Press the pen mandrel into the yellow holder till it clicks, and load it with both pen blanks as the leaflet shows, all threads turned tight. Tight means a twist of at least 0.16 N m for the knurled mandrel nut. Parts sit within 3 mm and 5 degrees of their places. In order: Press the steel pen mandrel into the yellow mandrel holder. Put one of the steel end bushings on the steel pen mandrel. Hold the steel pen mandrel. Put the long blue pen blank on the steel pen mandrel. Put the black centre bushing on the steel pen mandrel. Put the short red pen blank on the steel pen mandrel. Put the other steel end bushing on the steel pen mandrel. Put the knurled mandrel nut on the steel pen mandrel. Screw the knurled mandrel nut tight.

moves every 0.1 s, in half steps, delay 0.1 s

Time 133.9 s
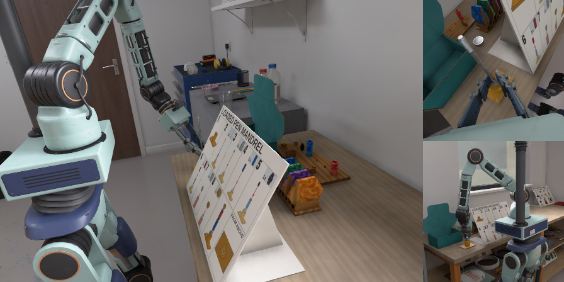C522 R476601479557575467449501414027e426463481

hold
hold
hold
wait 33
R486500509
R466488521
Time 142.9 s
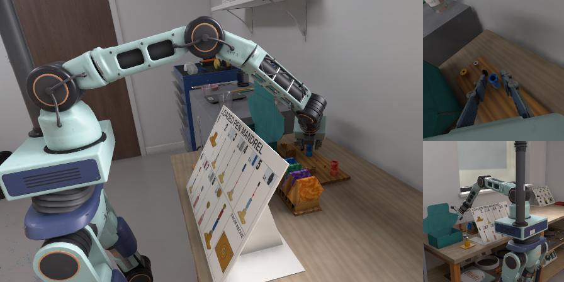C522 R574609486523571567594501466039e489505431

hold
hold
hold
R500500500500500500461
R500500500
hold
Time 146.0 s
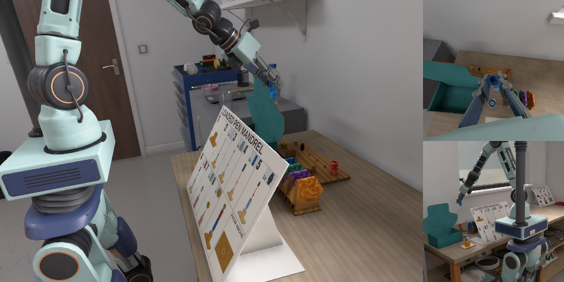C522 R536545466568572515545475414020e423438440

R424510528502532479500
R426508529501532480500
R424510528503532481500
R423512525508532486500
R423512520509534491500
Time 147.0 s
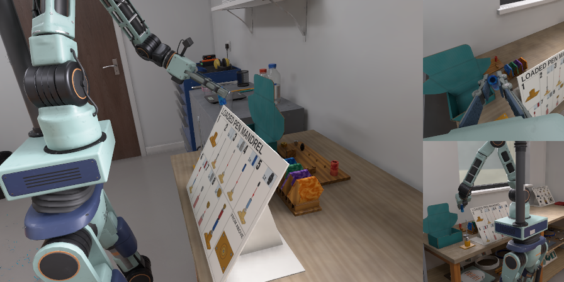C522 R497550477580556476482484403020e406440454

R441518505518532512500
R444520504517530511500
R448518504517528511500
R461512502513522509500
R474508502509516505500
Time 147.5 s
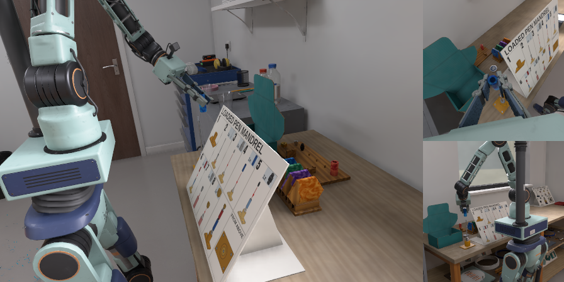C522 R481554477566567466456497410020e405440453

R484506500505510503500
R493504501503504504500
hold
R500500500
hold
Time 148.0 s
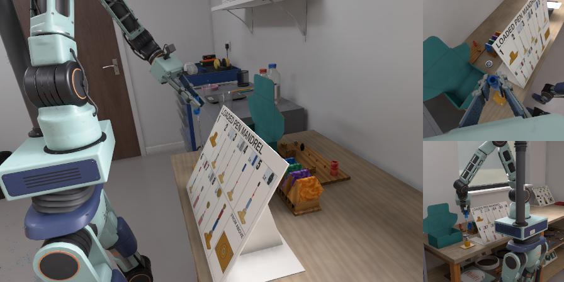C522 R477556477560571464449500414020e405440453

hold
hold
R501510503
R503520504501502498500
R503524504
R502526501
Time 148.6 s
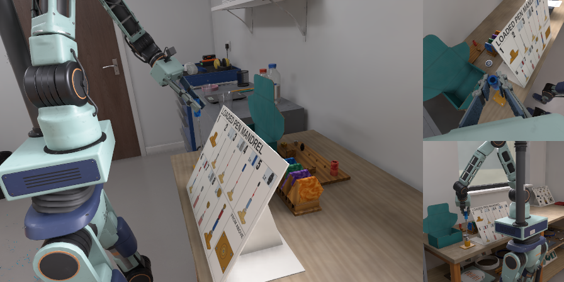C522 R478558478561571464448500414020e405441455

R500536500
R500552500
R499574502
R501588503e497550578
R501590503e494558579
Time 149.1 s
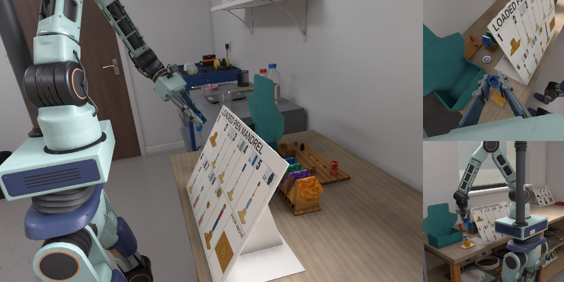C522 R478573478561570463448500415020e406447467

R499584502
R498566499
R498544499
R500530500
R500522500
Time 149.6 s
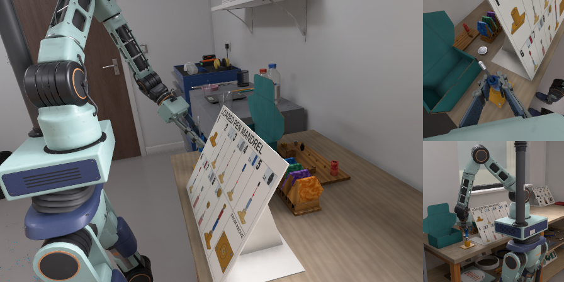C522 R478591478561570464448501414020e405461484

R500512500
hold
R499510502
hold
R499510502499500502516
hold
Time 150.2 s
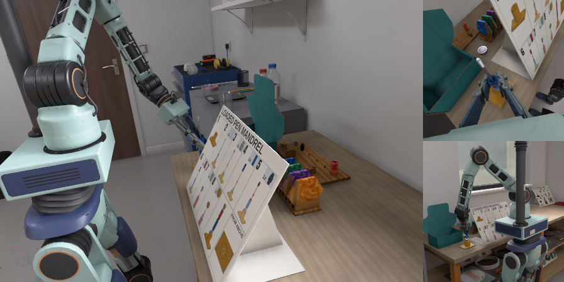C522 R478592478561570464448501414020e405463486

hold
hold
R496496500
R477486513
R457470525
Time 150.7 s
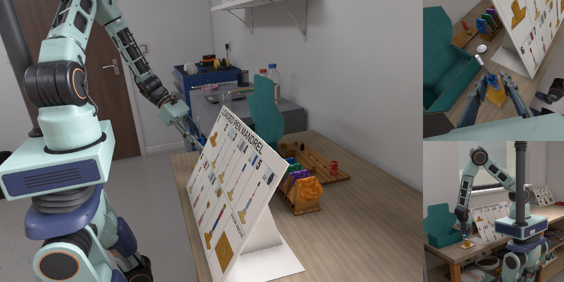C522 R477593478561570463448500414036e405463486

R450442530491500495500
R457418525481500490496
R473402517472498485500
R488396510466498482500
R507402504466496482500
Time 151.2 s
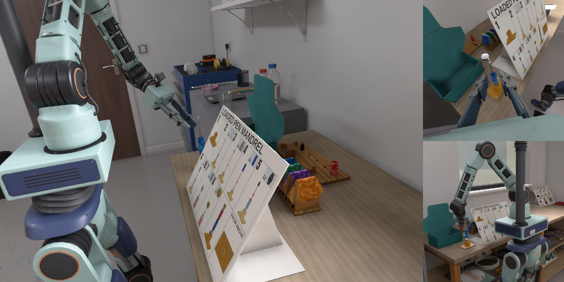C522 R467573485567559455449492414032e399456479

R526414498466492482500e483502502
R550432491466486482500
R569452485468480483500
R588466479469478486500
R595474478473476488500
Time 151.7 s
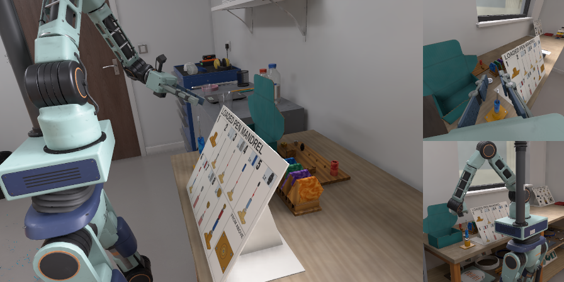C522 R478554483580534450457473414032e397456479

R601478477473472490500
R602482475475470496500
R605488472479468505500
R601494472485468515500
R587498472490472522500
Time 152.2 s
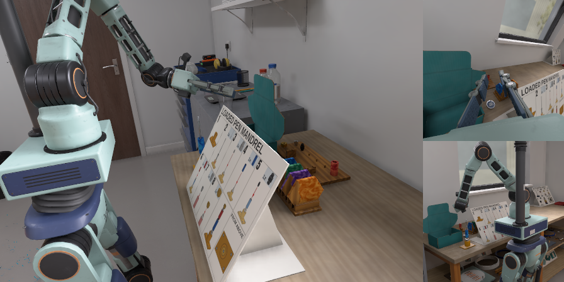C522 R506550476591523466480455413032e404457480

R578502473495474527500e540462446
R572506475497474530500
R570506476497476532500
R571506472497476532500
R570506474497476530500
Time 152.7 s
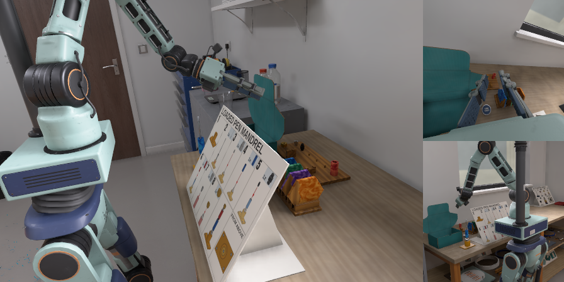C522 R527551469588546485512449415032e415448467

R572504475497476532500
R570504476497476532500
R570504476497476530500
R569508478497476530500
R570514483498474529500
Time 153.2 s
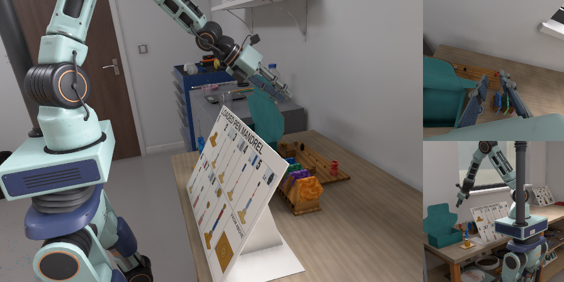C522 R546553462572569500544454423032e428446457

R567524493502472526500e590520450
R566536503503470524500e598532448
R564548516505468521500e599546455
R561564530509466516500e600560460
R558572540511464513500e598572461
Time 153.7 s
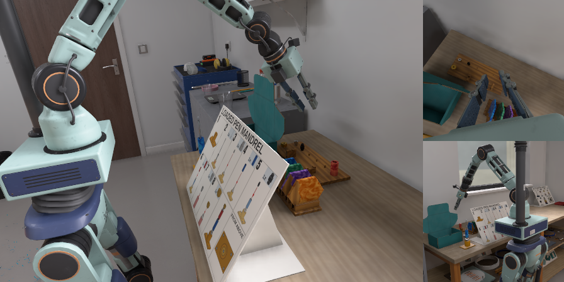C522 R564563463551584518573469439032e452455448

R551576545514466512500
R544578549517466511500
R532576551520468509500
R519574553524470506500
R502568556528474506500
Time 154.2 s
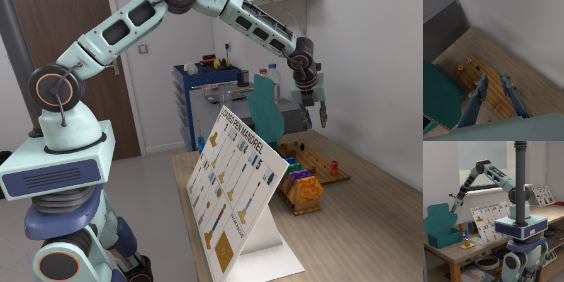C522 R575582474533586539590484460032e476478439

R491564556531476505500
R483558552532480503500
R478552550532482503500
R482538538526488502500
R489524526518492500500
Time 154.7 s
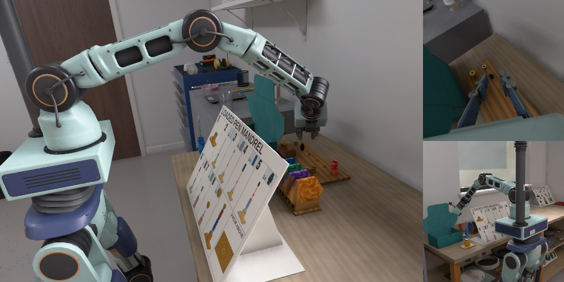C522 R571601489515571568598499480032e488501429

R493512517509496500500
R495510509504498500500
hold
R500502500502500501500
hold
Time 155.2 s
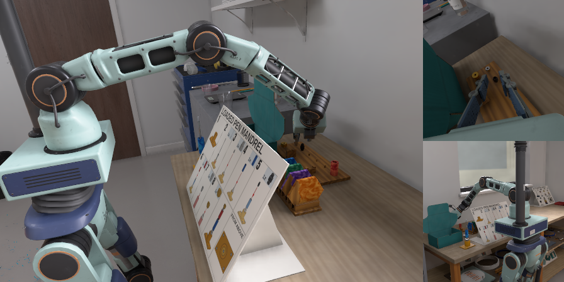C522 R570603492513567573598500483032e490507427

hold
hold
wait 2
R500518509
R502536517
R504538518
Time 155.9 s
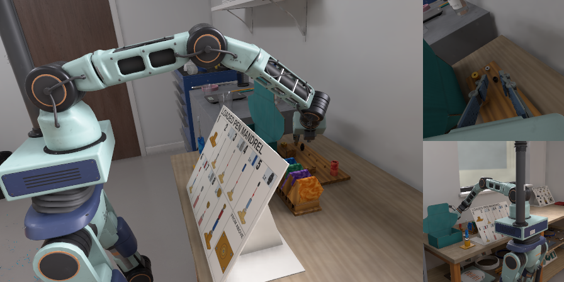C522 R570606493513567573598501483032e490509427

R504528514
R501516507
R502510505
hold
hold
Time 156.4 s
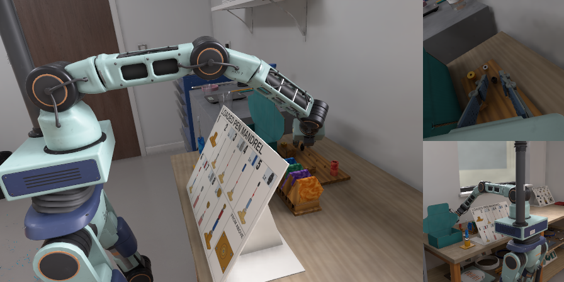C522 R571612496513567573598501483032e490516429

hold
hold
hold
R500500500498500499468
hold
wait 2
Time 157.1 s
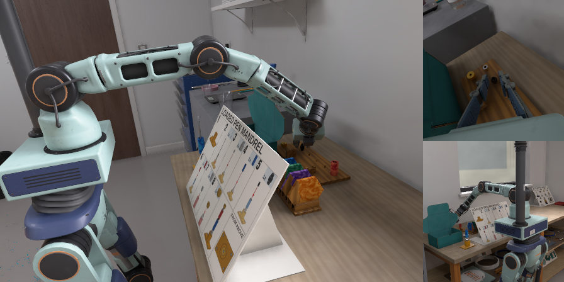C522 R571612496513567573598500483024e490516429

hold
hold
R498488499
R499466497
R503442486
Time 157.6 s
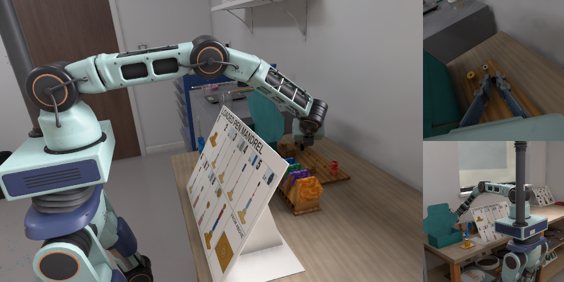C522 R571611496513567573598500482014e490515429

R511428467496504498500
R514420453495506497500
R513414446495508497500
R510410442492512498500
R501410439489518499500
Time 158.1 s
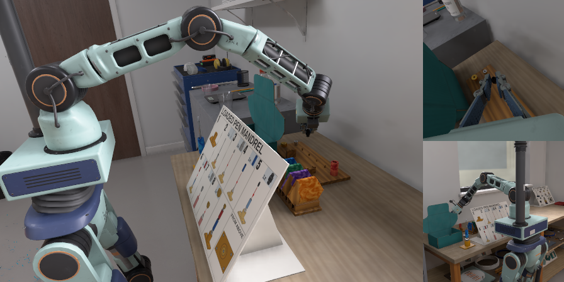C522 R574592486518569570597497478014e487497425

R488418442489524499500
R475430448490530502500
R467444455488532505500
R463454460488534505500
R461458463488536505500
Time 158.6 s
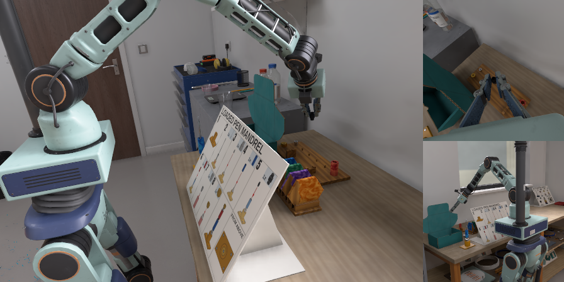C522 R569571471534575557589494455014e473469423

R461460463488534505500
R458460469489534503500
R451464476490536502500
R443468488492536498500
R436472500494536494500
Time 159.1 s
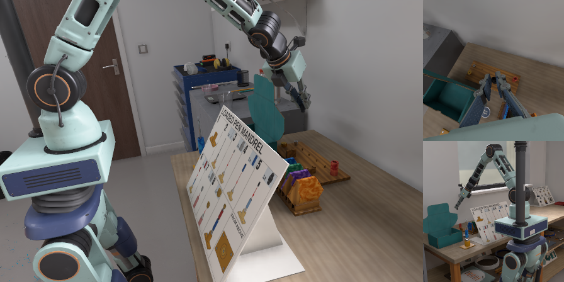C522 R558559462549580536569490428014e454451430

R433480512497536489500
R425484526499534486500
R418488531500532484500
R419492534500532482500
R417494537500532482500
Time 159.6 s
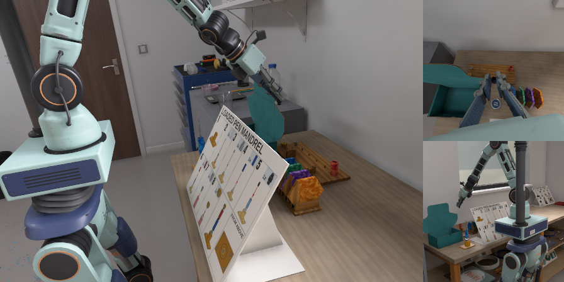C522 R538553465566573516541482411014e433440433

R417494537502532483500
R416496535501534485500
R418496531503534486500
R415500527506534489500
R415504523508536493500
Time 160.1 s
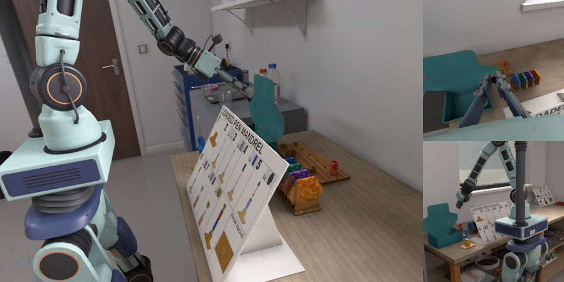C522 R516550474579561495509480402014e423438439

R419508516508536498500
R420512510510536503500
R422514506513536505500
R426516506515534506500
R427518504515534506500
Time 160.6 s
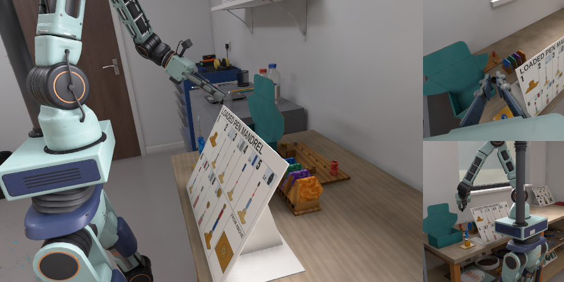C522 R494551477576560475476490404014e420439446

R430516504513532505500
R440514507511528506500
R459510505509520505500
R477508506505512503500
R486504504504506502500
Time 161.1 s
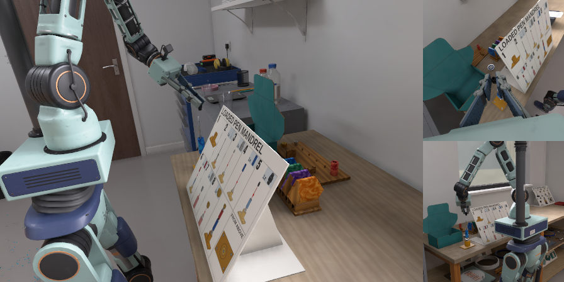C522 R477555478566566463451499413014e419440450

hold
R497502501
hold
hold
hold
hold
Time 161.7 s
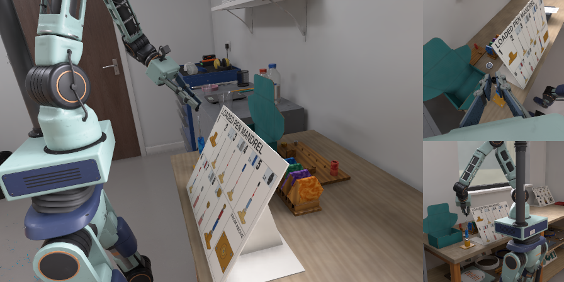C522 R475555478564567462449500414014e419440450

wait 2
R502512505500502500500
R502524508
R502526508499500502500
R500520504
R500516500
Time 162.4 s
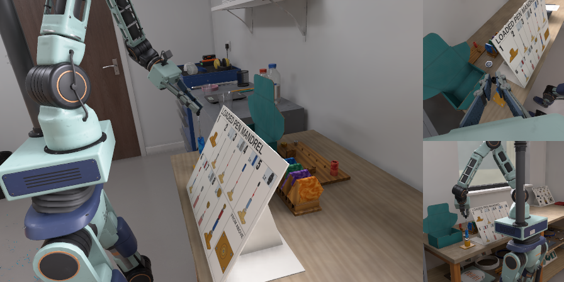C522 R476560479563567461448500414014e421442454

R500516500
hold
R500502500
hold
hold
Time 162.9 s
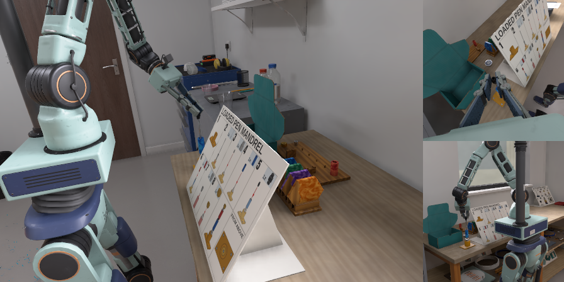C522 R476562479563567462449500414014e422444456

R500524500e517510516
R500548500
R500566500
R498570499
R500558500
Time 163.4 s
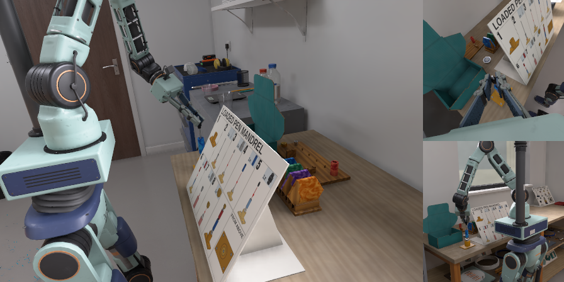C522 R475573480564567462449500414014e426448462

R500540500
R500526500
R500520500
R500512500
hold
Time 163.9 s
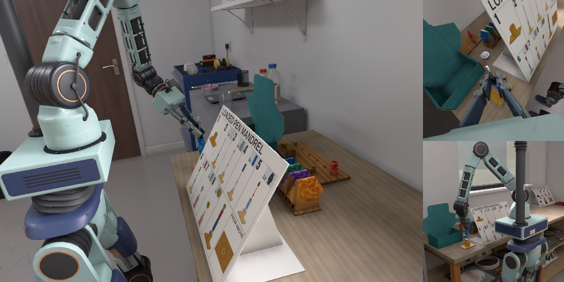C522 R476582480564567462449500414014e430455470

hold
R500502500500502500515
hold
hold
hold
hold
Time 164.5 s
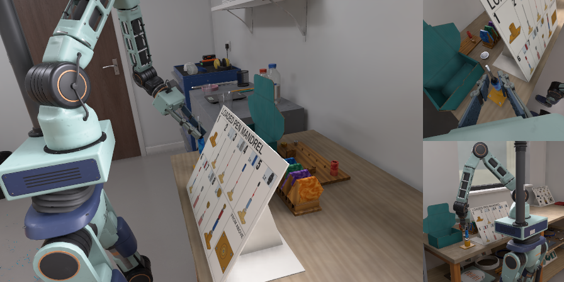C522 R476582480563567461448500415029e430455471

hold
R487494507
R467482519
R457466525494498499500
R459452526484494496500
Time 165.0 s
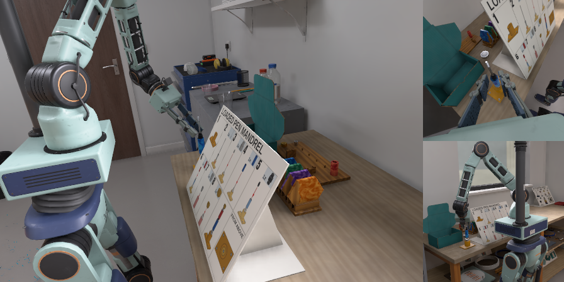C522 R471580482564567461448500414029e428454471

R474448520474492493510
R490448510467492489500
R505452503467488489500
R519450499467484489500
R532446495469480490500
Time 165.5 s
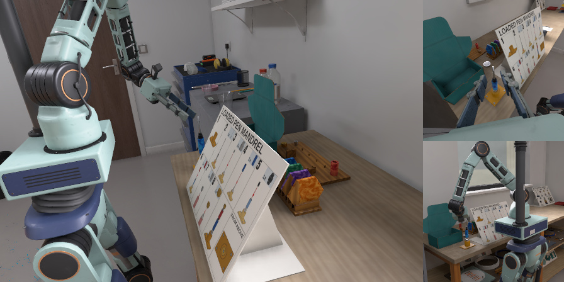C522 R467566486572551453456481412039e423455474

R548446491472476492500
R561444487476472494500
R569446485481470497500
R577450482485468499500
R586456478487466502500
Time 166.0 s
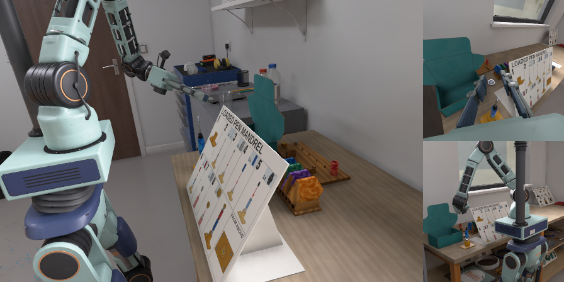C522 R483551483585537463477463410039e422450467

R594470473491466509500
R599480467495466513500
R598494464498470517500
R597506463499474522500
R597514463502476526500
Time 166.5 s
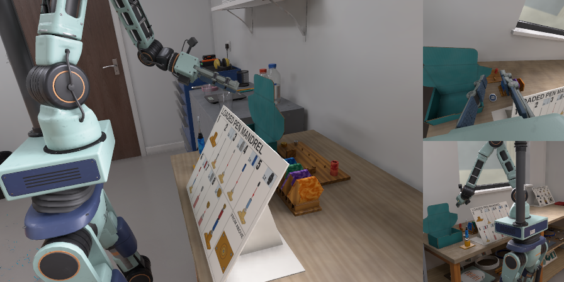C522 R508545474588545485508456411039e422440447

R599518460504476527500
R595518458505476525500
R597518459504476527500
R597522459504476527500
R596526460503476524500
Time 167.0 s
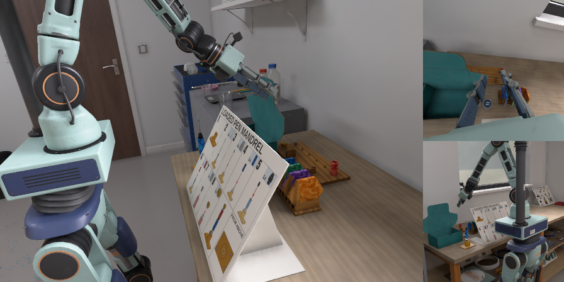C522 R535551463575566504537463415039e429438435

R590532459504476522500
R583540463506476519500
R579550463505476516500
R575562465507474513500
R572572471507472513500
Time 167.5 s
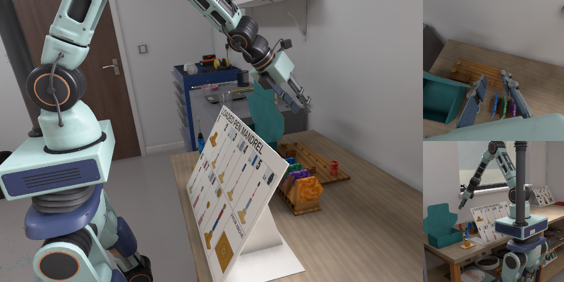C522 R557562453558579521562474426039e449447428

R570578471507472513500
R563582479509470514500
R557584483508470515500
R550582486507470517500
R544576494505470516500
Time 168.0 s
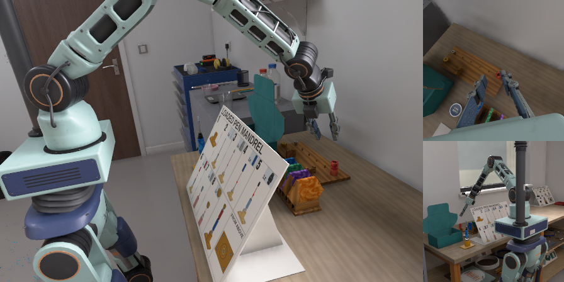C522 R574584446537585538583489445039e474470416

R534568495503474515500
R522548496502484510500
R514528499502490505500
R509514500
R504508500500498500500
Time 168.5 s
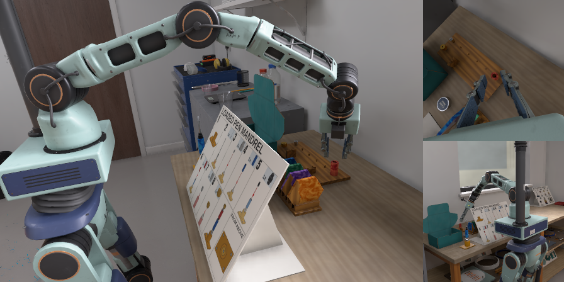C522 R581597445519587545592500461039e488498415

hold
R500502500
hold
hold
hold
R504518509502500501500
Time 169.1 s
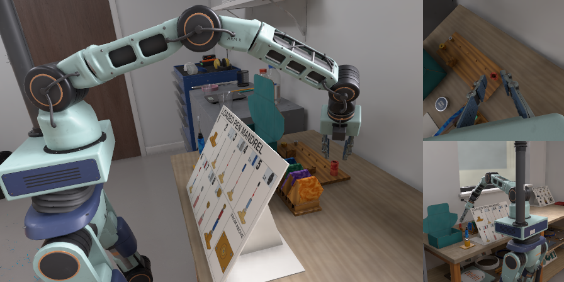C522 R581598445519587545592500461039e488499415

R508536518
R508544523
R508538520
R506530514
R503524511
